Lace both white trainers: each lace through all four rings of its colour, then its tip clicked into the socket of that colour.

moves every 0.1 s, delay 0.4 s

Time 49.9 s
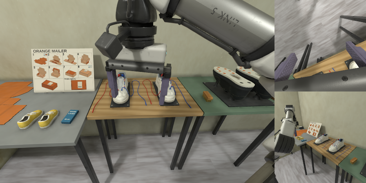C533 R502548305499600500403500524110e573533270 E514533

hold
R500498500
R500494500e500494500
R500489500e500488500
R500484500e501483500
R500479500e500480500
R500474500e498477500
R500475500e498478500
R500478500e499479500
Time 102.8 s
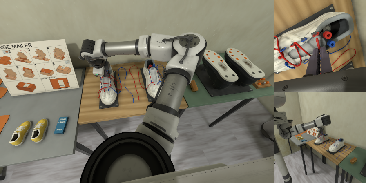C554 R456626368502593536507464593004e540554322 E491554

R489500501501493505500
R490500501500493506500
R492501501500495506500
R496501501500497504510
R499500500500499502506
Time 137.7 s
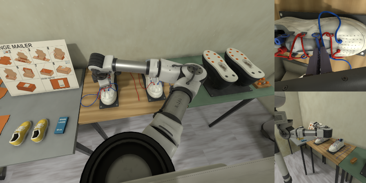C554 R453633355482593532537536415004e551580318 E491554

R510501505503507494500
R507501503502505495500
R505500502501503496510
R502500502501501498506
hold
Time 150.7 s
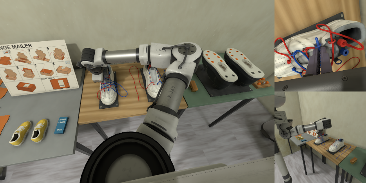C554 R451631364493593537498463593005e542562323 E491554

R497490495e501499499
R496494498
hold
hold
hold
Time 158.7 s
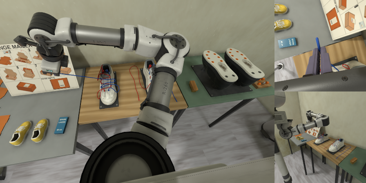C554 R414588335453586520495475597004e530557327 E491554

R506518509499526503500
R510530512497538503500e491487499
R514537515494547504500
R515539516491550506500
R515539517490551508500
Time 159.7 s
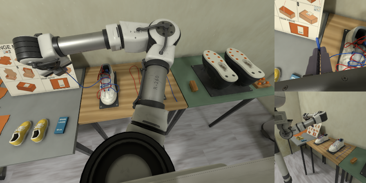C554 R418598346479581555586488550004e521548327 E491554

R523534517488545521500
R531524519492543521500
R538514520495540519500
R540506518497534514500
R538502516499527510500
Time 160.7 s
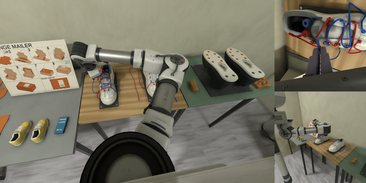C554 R446624364494593537546536419004e536575326 E491554

hold
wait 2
R499503502498498504500
R498506503496497507500
R499508504496496508500
R499508504497497508500
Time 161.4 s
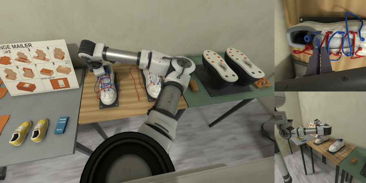C554 R451623367495592538538537415004e542577324 E491554

R501505503498499506500
R503502502499501503500
R506500504500504499500
R509500505501506497500
R510500505502507495500
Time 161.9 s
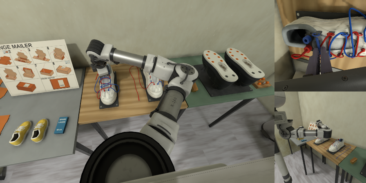C554 R451627368482593532537537415004e546583321 E491554

R510500505503507494500
R507500503503505495500
R504500502502503496510
R502500501500501498506
R500500500
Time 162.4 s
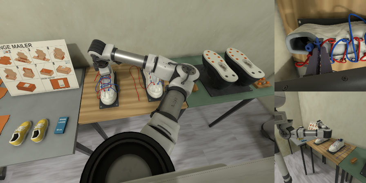C554 R455627370488593535531537412004e547582321 E491554

R500500500500500500500
hold
hold
R500499499
R500494497
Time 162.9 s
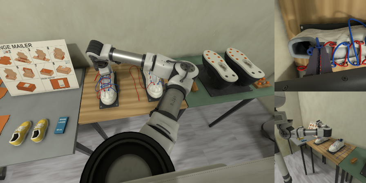C554 R456627371494593537529537412010e545580322 E491554

R500490496
R502491497500500500503
R505495499
hold
hold
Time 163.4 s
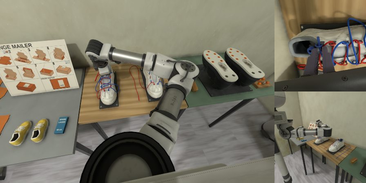C554 R456625370494593537529537412010e545579322 E491554

hold
hold
hold
hold
hold
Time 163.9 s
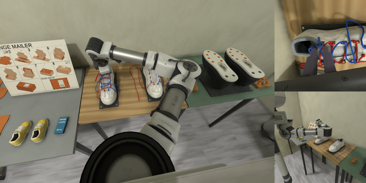C554 R458623370494593537529537412013e547578321 E491554

hold
hold
hold
hold
R511501503497501510500
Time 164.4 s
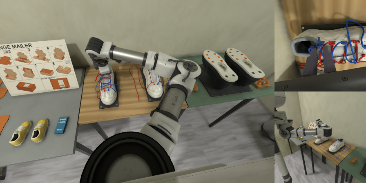C554 R458623370494593537529537412013e547578321 E491554

R521503505495502519500
R518508507495500519500
R507513507497497514500
R499514506498497508500
R497511503
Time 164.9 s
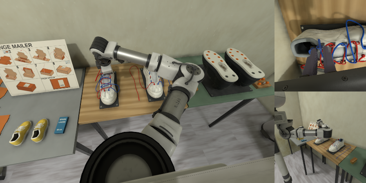C554 R461624371486593535525537410013e550580319 E491554

R497505501
R498501500500500500487
R500500500
hold
hold
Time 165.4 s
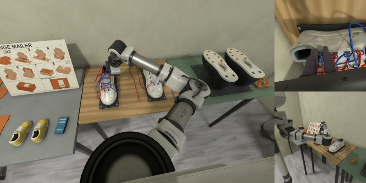C554 R463629373468590530520537409013e558593311 E491554

hold
hold
hold
hold
R509496501501505492500
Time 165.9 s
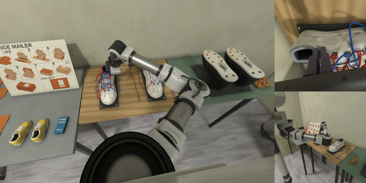C554 R463629373468590530520537409004e558593311 E491554

R520491501501509484500
R530480498500507482500
R535469494498501485500
R540457491496494489500
R541451489494490493500
R541449488494488495500e519476481
R540450488494488496500e516475481
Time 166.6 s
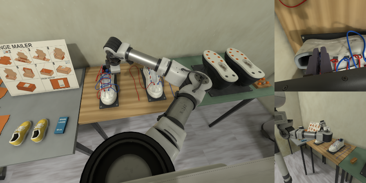C554 R470625373487594532519534408004e557583313 E491554

R537455489494488496500e514465479
R532461491495490497500e511466480
R523472494496493498500e507472484
R513486496497495499500e503477488
R503505498498491498500e501490495
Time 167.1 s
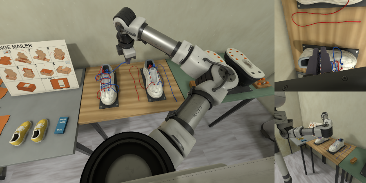C554 R492601368496597523538523411004e565568305 E491554

R496523498498483496500e501508502
R490545498497472495500
R487560497496463494500
R485567496496459494500
R484569495496457495500
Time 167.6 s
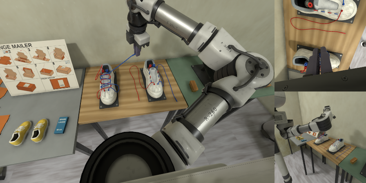C554 R502589365497599516553515417004e569555298 E491554

R484569496495456496500
R484568497495456496500
R484564501495459497500
R484557507496465498500
R485540517498478499500
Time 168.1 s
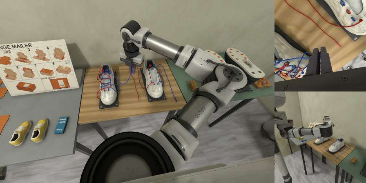C554 R495620363499600508594504467004e567570303 E491554

R487524525499490500500e478515517
R490514527
R492510523501499500514
R495506513501500500500
R498502505
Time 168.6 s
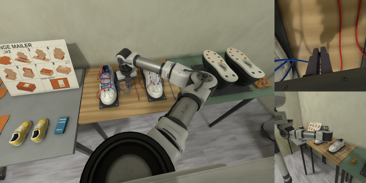C554 R486651365500600500595500531004e558584312 E491554

hold
hold
hold
hold
hold
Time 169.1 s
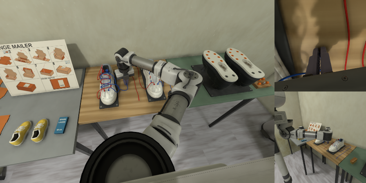C554 R483656375500600500594500534004e551587317 E491554

R500499499501500500500
R500493498507500503500
R501488497515500505500
R503491496521500507500
R503497496525499509500
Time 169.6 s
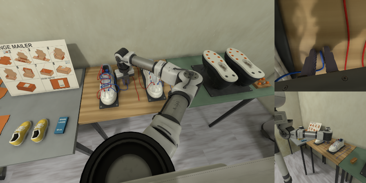C554 R483656375500600500594500534018e551587317 E491554

R503500495527499510500e533523460
R502500495528500510500
R501500495526500510500
R501499496522499508500
R501499498513499505500
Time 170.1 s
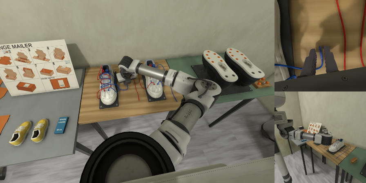C554 R484652373488593534594499534018e564588306 E491554

hold
hold
R500501500
hold
hold
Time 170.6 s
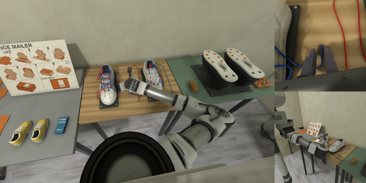C554 R484651371476573564594500534018e574603286 E491554

hold
hold
hold
hold
hold
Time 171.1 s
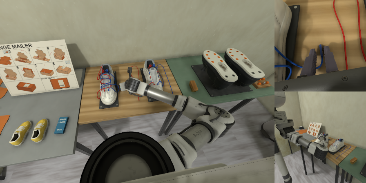C554 R484652371476573564594500534018e575603286 E491554

hold
hold
hold
R500507501500502500497
R499512501500503500482
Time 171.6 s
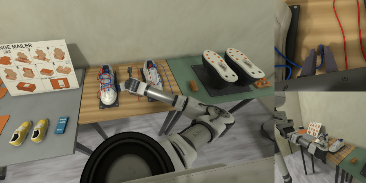C554 R484652371476573564594500534018e575603286 E491554

R499510501
hold
hold
hold
hold
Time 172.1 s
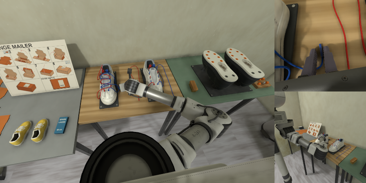C553 R483654371477573565595501532009e574606286 E491554

R503506502499501498500
R504504502497503498500
R504491503489511496500
R503475503480520495500e480473544
R496460501473530497500e467467557
R492455499469538500500e457469558
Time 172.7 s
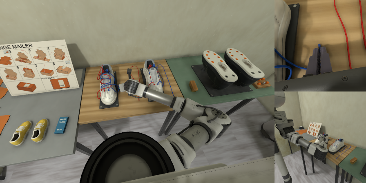C553 R483654371477573565595501532004e574606286 E491554

R486458499469543504500e453474551
R482464499471546508500e461463539
R481467500474548513500e472464526
R482468501478548518500e487471512
R481470502481548522500e501490500
